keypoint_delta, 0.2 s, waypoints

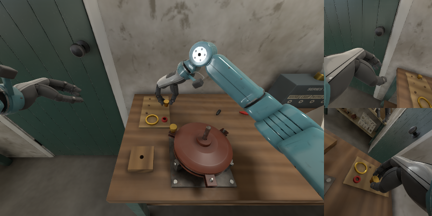R 18 328 394, 0 100 0, -96 0 29, 18, tips 15 29 124, 24 62 126, 6 62 125. L -278 245 323, 63 64 43, 57 0 -82, 34, tips 15 -22 124, 23 -72 126, 6 -71 126. Base. Head 0 43. Camera 415, 0 68 73, 100 0 0

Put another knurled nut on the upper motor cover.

R558442456485500507513500490t502515495i499493498m500493497 L500499499502501498496500505t500500500i500500500m500500500 B500500500 E500500
